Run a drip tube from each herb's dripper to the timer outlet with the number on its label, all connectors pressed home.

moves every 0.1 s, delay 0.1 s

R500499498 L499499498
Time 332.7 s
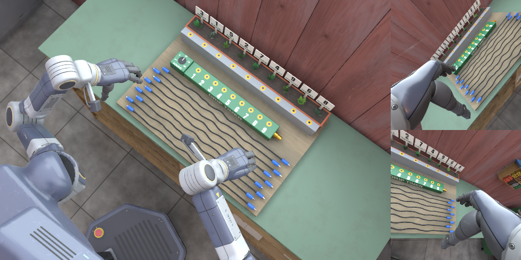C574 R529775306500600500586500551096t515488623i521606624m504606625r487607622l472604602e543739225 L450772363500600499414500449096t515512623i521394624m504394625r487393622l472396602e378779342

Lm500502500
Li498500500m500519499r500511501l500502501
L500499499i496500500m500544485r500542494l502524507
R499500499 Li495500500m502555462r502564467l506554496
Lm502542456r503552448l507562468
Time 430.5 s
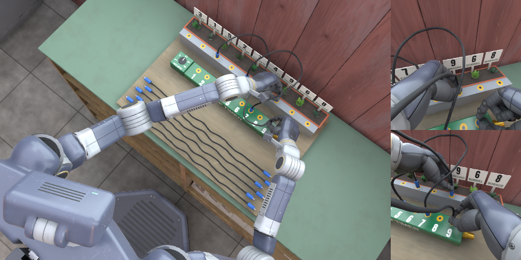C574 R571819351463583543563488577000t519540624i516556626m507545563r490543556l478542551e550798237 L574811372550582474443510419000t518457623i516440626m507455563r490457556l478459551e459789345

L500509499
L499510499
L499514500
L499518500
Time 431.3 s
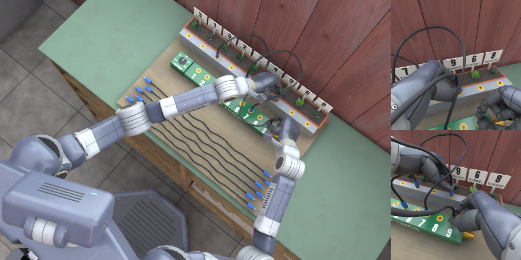C574 R571819351464583543563488577000t519540624i516557626m507545563r490543556l478542551e549798237 L574811372552581475443512419000t519457623i517440626m507455563r490457556l478459551e458790345

R500521500 L498533501
hold
hold
hold
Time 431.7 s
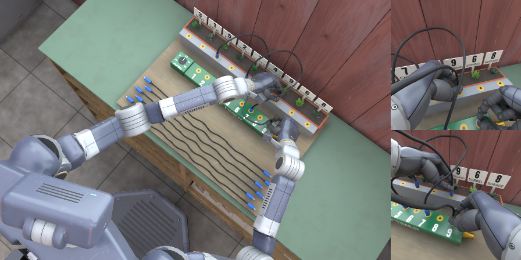C574 R571819351464583543563488577000t519540624i516557626m507545563r490543556l478542551e549798237 L574811372553581475443513419000t521456623i517439627m507455563r490457556l478459551e458790345

hold
L498532501
hold
R500520501 L498530501
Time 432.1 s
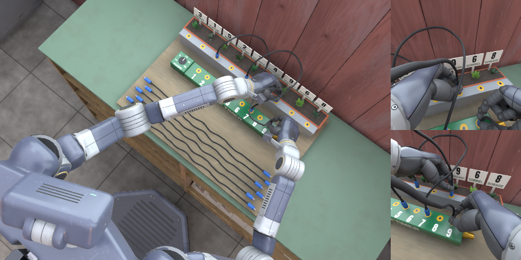C574 R570819351464583543563488577000t519540624i516557626m507545563r490543556l478542551e549798237 L574811372554581475443513419000t521456623i517439627m507455563r490457556l478459551e458791345

R499511502e502497500 L500517501
R498501503e505493501 L503502500l500499499
R498499503t498508497i502490497m500500502r500499502l500499501 L503499500t496497499i501512496m500500502r500500501l500500501
R498499501t497500499i500498499m500497504r500499503l501499503 L500500500t496504500i500505498m500502506r500503503l501501504
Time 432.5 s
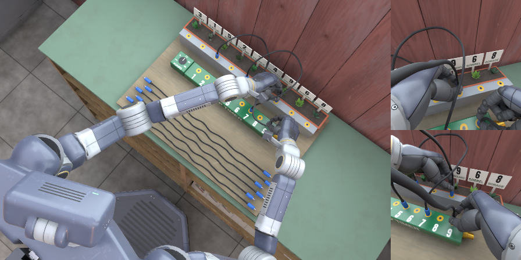C574 R570819351463584540563491577000t518540624i516556626m507545563r490543556l478542551e551796237 L575811372550582474442510419000t519457623i516440626m507455563r490457556l478458551e459789345

Rt497495500i499505500m499499509r500498508l501497507 Lt496509501i499499499m500500507r500503507l500501505
Rt497494500i499506500m499500506r500498505l501498504 L497501500t496509501i499497500m500501504r500502508l500501504
Rt498493500m500500504r500499503l500499502 Lt496508501i499496500m500500502
Rt499496500m500500502r500500502l500500502 Lt497506500i500498500m500500502l500500502
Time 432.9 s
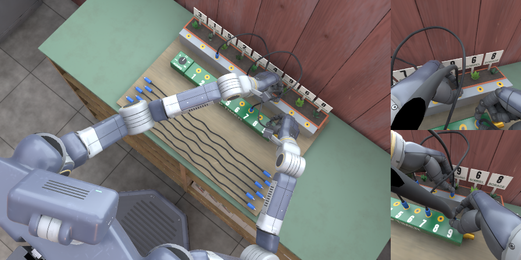C574 R570819352463584540563492577001t515535624i516559625m506543570r490541562l479539556e551796237 L575811372549583474442508419002t517465624i516440625m507456569r490460562l478459556e459788345

Rt500499500m500500502r500500502 Lt499501500r500500502l500500502
Ri500500499m500500502r500500502 L498499499t500499500m500500502
R498496500i500499500m500500502r500500502l501500502 L498497499t501498500m500500502l501501502
R498493500 L498494500
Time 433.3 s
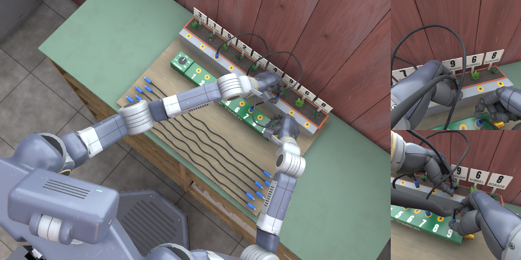C574 R570819352463584540563491577006t515532624i515562625m506543573r490541564l478539558e551796237 L575811372549583474442508419007t514469624i516439625m507456571r490460566l478460558e459788345

R498494500r500499501 Lm500500502
Rr500499501 L498498500
hold
R499500500
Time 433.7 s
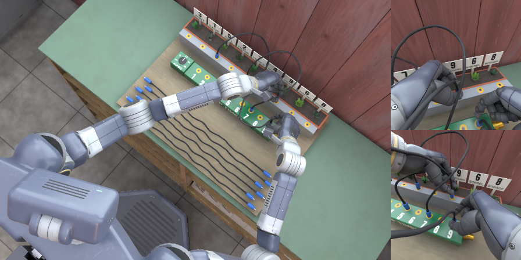C574 R570817352463584540563491577005t515532624i515561626m506543574r490540566l479539560e551795237 L575809372549583474442508419006t515468624i516438625m507456574r490460566l479461559e459788345

hold
hold
L497500500
L495500500t500496500i500504500
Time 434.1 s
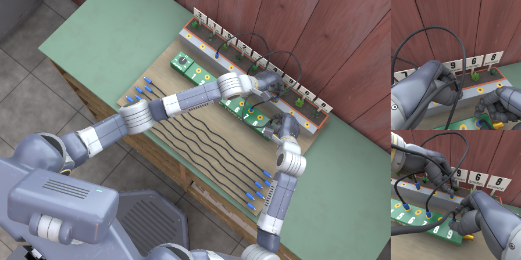C574 R570817352463584540563491577005t515532624i515561626m506543574r490540566l479539560e551795237 L575809372549583474442508419006t515468624i516438625m507456574r490460566l479461559e459788345

Lt500495500
Li500505500
Lt500496500i501505500
Lt500496500i501505500
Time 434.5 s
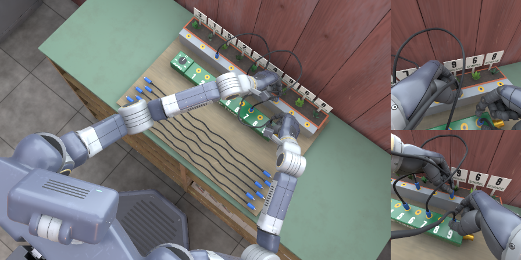C574 R570817352463584540563491577005t515532624i515561626m506543574r490540566l479539560e551795237 L574809372549583474442508419000t515464624i516443626m507456574r490460566l479461559e459789346

Lt500498499i500502499
Lt501493498i501508498m500500499r500499498l500500499
Lt501489497i502511497m500500497r500500497l500500497
Li502511497
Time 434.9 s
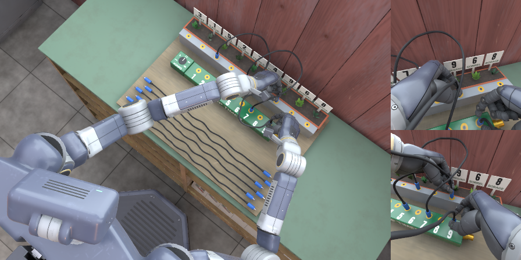C574 R570817352463584540563491577005t515532624i515561626m506543574r490540566l479539560e551795237 L574809372549583474442508419000t515463624i516444626m507456573r490460565l479461559e459789346

L499500499m500500497r500500497
L499501498t500489496i501511496m500500497r500500497l501499498
L499504498t501488496m500500497l501499498
L498506498i502512496m500500497r500500497l501499498
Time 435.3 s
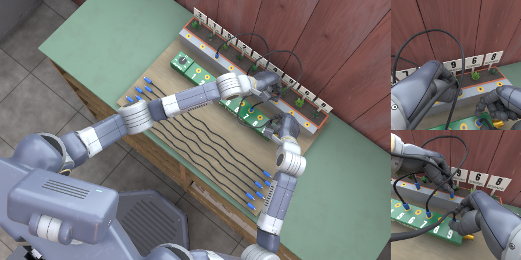C574 R570817352463584540563491577005t515532624i515561626m506543574r490540566l479539560e551795237 L574809372549583474442509419000t515462625i516445626m507456569r491460562l479460556e459789346

L497508498t501487496i502513495m500500497r500500497l500500498
L497510499t501486496m500500497l500500498
L498510500m500500497r499499497l500500498
Lm500500497l500499498
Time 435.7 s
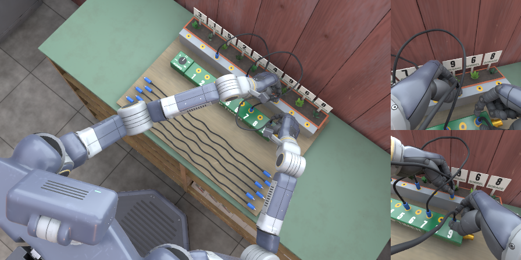C574 R570817352463584540563491577005t515532624i515561626m506543574r490540566l479539560e551795237 L574810371550582474442510419000t515462625i516445626m507456566r491460559l479460553e458789345

hold
L498510500
Lm500499499r500498499l500499499
hold
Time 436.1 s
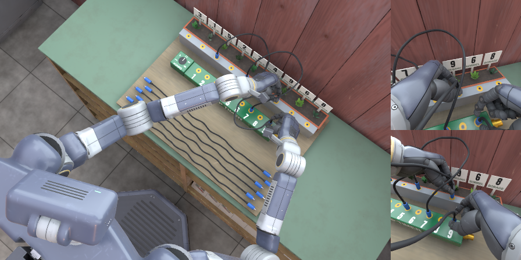C574 R570817352463584540563491577005t515532624i515561626m506543574r490540566l479539560e551795238 L574810371550582474442510419000t516462625i516445626m507456563r490459557l479459551e458789345

L498511500
L497514500
L497518501
L496521502
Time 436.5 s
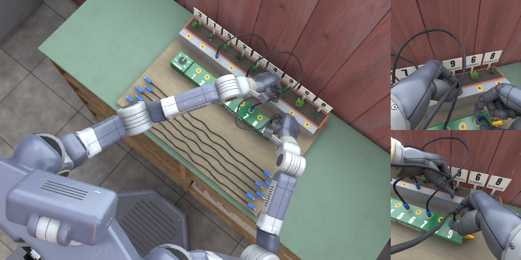C574 R570817352463584540563491577005t515532624i515561626m506543574r490540566l479539560e551795238 L574810371551582474442510419000t516462625i516445626m507455563r490458556l478458551e458790345

L496525501e497504500
L496528501
L496531501
L497529501
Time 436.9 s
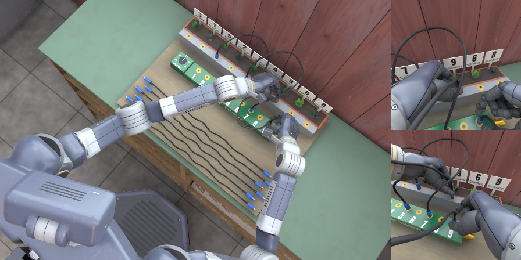C574 R570817352463584540563491577005t515532624i515561626m506543574r490540566l479539560e551795238 L574812372552581474442511419000t519461625i516444626m507455563r490458556l478458551e457790346

hold
hold
hold
hold
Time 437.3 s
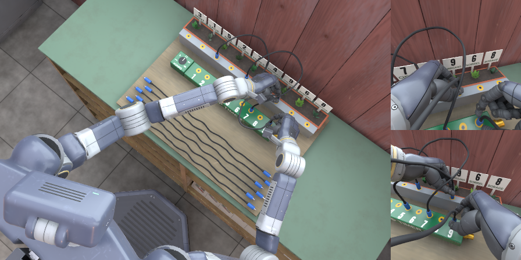C574 R570817351463584540563491577005t515532624i515561626m506543574r490540566l479539560e551795238 L574812372553581474442512419000t519461625i516444626m507455563r490458556l478458551e457791345

R502497500t500501500 L495526501r500499500
R503494498 L496524501t497492497i502510497m500500502r500500502l500501501
R505489496 L497520501t496500499i500501499m500501505r500501503l501502505
R507483494 L498515500t496506499i500495499m500503508r500502508l501503506
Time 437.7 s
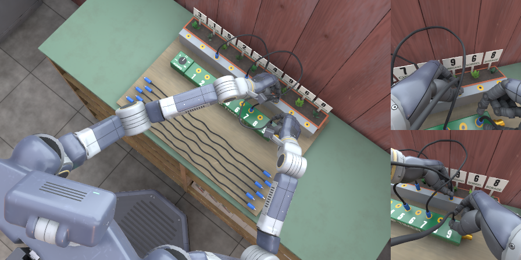C574 R571815351463584540563491577004t515533624i515561626m506543574r490540566l479539560e552794237 L574812372552581474442511419000t520461625i517444626m507455564r490458557l478458551e457791346

R510476490499500499500 L499509500t495506500i499494499m499501509r500501505l501502507
R511471487 L499503500t494507500l500501504
R512468485498500498500e511480493 L499492499t495503500i499498500r500500502
R511465484498500498500e512477494 L496485499i499500500r500500502l500500501
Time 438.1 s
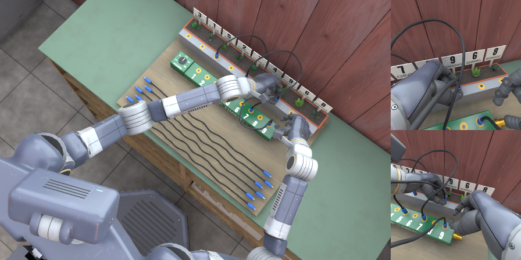C574 R576804346464585539563492577004t515533624i515561626m506543574r490540566l479539560e554790235 L575813372549583474442508419006t514469624i516439625m506456573r490459563l479461558e458790345

R511464483498500498500 L491481502t500499500m500500501
R512465484498500497500 L487477506t502499500i500501500r500500502
R513466485497500496500 L482470510501500501500r500501501
R513467485495500495500 L478463511501500502500t501499500r500501501
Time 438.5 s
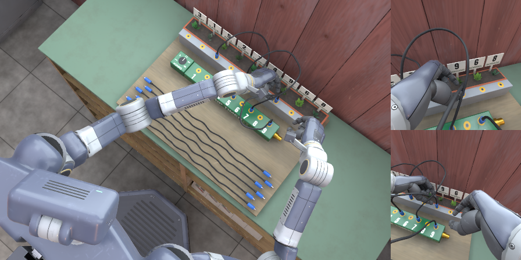C574 R582789339468588536563491577004t515533624i515561626m506543574r490540566l479539560e559781232 L571805373549583474442509419006t514468624i515439625m506456574r490459565l479461559e457789347

R512466485494500494500e509469500 L474458512502500503500
R511466486493500492500e508467499 L472455513503500504500
R511467486492501490500e507466502 L473454513504500506500
R511468487491501490500e505467503 L473454513505500508500
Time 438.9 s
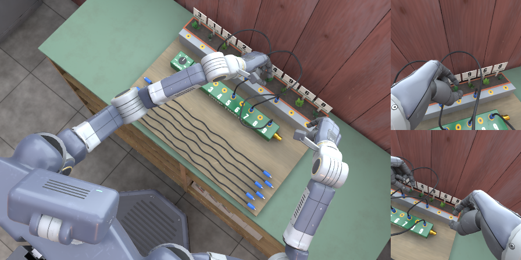C574 R588774332477594527562492578004t515533624i515561626m506543574r490540566l479539560e563768232 L560786379545587478442509419005t515467624i516439625m506456574r490460566l479461559e454784353

R509468487491500490500 L474453513506500510500e502463515
R507470487490500490500 L474455512507500512500e502461512
R500474487490501489500 L470459511509500512500e501463511
R491480486491501489500 L466465509509500513500
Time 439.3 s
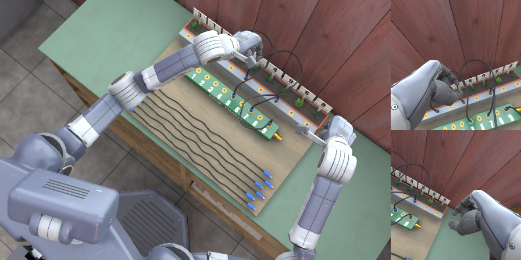C574 R593761326493599513562494578004t515533624i515561626m506543574r490540566l479539560e564753232 L548766385530594487441508420005t515467624i516439625m506456574r490460566l479461559e454770360

R480489486491501490500 L461474508509500513500
R473498488491501490500 L456483506509500513500
R471507490491500490500 L451492504508500513500
R472515491490500490500 L448498503508500513500
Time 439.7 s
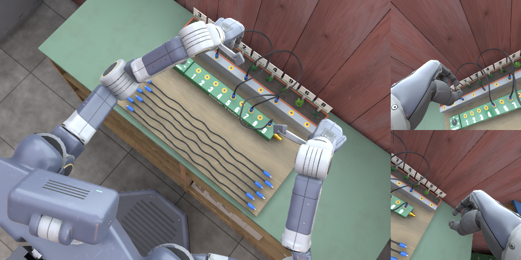C574 R585758320509600500562495578004t515533624i515561626m506543574r490540566l479539560e564745230 L530756389511599501440507421005t515467624i516439625m506456574r490460566l479461559e451760364

R474523493490501490500e500496500 L449505503509500513500
R477529495491501490500e500497502 L450510503509500513500
R479533495491500490500e500499505 L452517503508500513500
R481534495491500490500 L454523503508500514500
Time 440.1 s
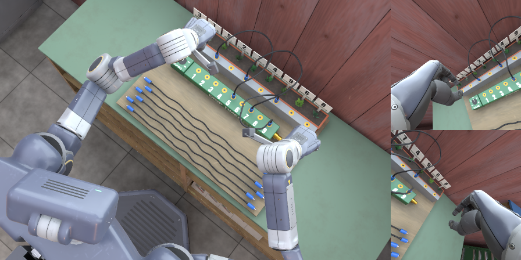C574 R576769316524596485562496578004t515533624i515561626m506543574r490540566l479539560e564744229 L507759391492599515438507421005t515467624i516439625m506456574r490460566l479461559e440763370

R483534496491500490500 L456528504508500514500e468517508
R484535497490501490500 L458532504508500513500
R486536497490501490500 L459535503509500513500
R488537497491500490500 L461536503509500513500
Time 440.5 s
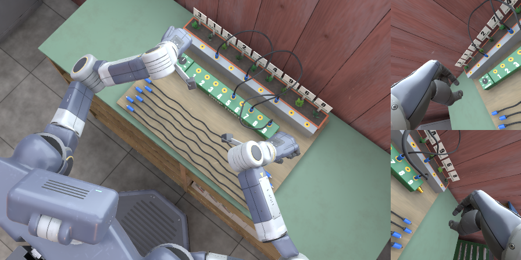C574 R569784314539588472562498578004t515533624i515561626m506543574r490540566l479539560e564744234 L487772393473592527437504422005t515467624i516439625m506456574r490460566l479461559e426771373

R491537497491500490500e499506524 L465538502508500513500
R492538497491501490500e498506527 L470541500508500513500
R493538498491501490500 L476546498509499513500e474520494
R494537498491500490500 L481550497509499512500e479518492
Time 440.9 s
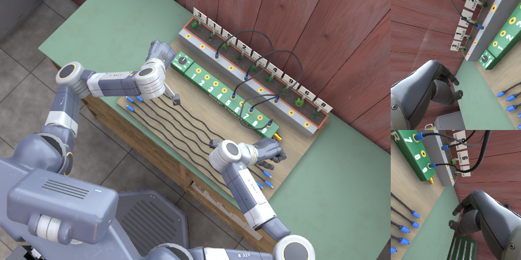C574 R566801313551576460563499578004t515533624i515561626m506543574r490540566l479539560e564747245 L472789395455580539437502423005t515467624i516439625m506456574r490460566l479461559e412781372

R494536498493500491500 L486550497508500512500
R495534498494501493500 L488550496507500511500
R497531499495501495500 L491547497506500509500
R498529499496500496500 L494543497505500507500e495513492
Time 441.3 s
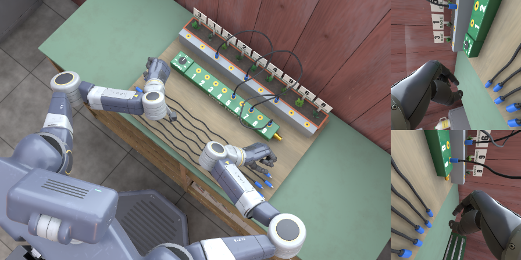C574 R564816312560564452563500577004t515533624i515561626m506543574r490540566l479539560e562755256 L465811394442566548437501422005t515467624i516439625m506456574r490460566l479461559e404790368

R499525499497500497500 L497537498503500505500e499509494
R499521500498500498500 L499529499502500503500
R499515500 L500520499501500502500
R499509499500500499500 L499512498
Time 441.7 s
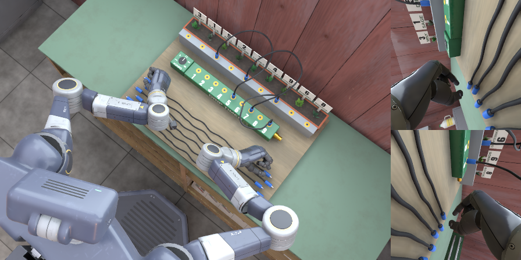C574 R564827312562559449563500577004t515533624i515561626m506543574r490540566l479539560e559762261 L464826394437559551437500422005t515467624i516439625m506456574r490460566l479461559e403794365

R500504499500500499500 L499505499
hold
R499499499
hold
hold
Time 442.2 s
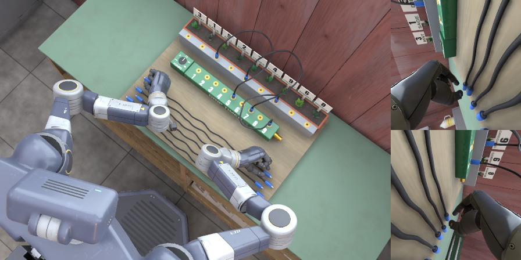C574 R564828312563559449563500577004t515533624i515561626m506543574r490540566l479539560e559764262 L464828394437559551437500422005t515467624i516439625m506456574r490460566l479461559e403796364

hold
R500500499 L501499499
R501500499
L500500499
hold
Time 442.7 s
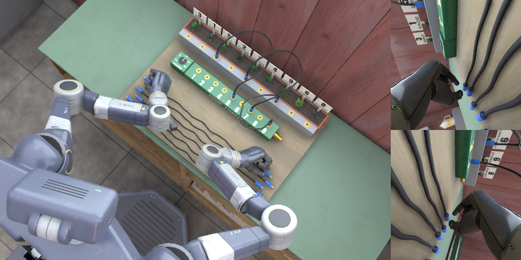C574 R565829312563559449563500577004t515533624i515561626m506543574r490540566l479539560e559764262 L464828394437559551437500422005t515467624i516439625m506456574r490460566l479461559e404796364

hold
hold
R500501499 L497502501
R500504499 L494504503
R500506499 L494507504
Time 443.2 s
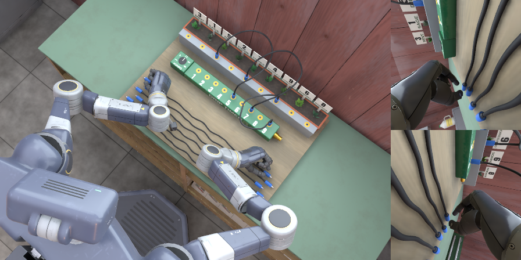C574 R565829312563559449563500577004t515533624i515561626m506543574r490540566l479539560e559764262 L463829394437559551437500422005t515467624i516439625m506456574r490460566l479461559e403796364

R499506499 L495509504500501500500
R499505499 L498508503500504500500
R500505500 L502505501501505500500
R500504500500499500500 L505502498501504500500
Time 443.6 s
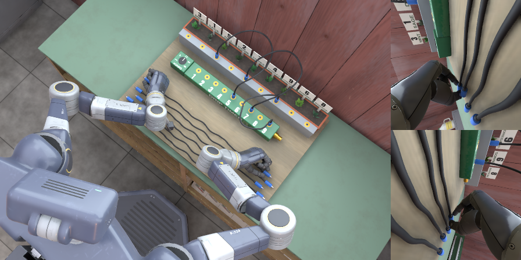C574 R565832312563559449563500577004t515533624i515561626m506543574r490540566l479539560e559765262 L462833396439559553434500425005t514467624i516439625m506456574r490460566l479461559e400797363

R500504499e499500502 L506501496t501500500
R500504499e500499501 L505501495
Re499500502 L503502496
Lt502500500
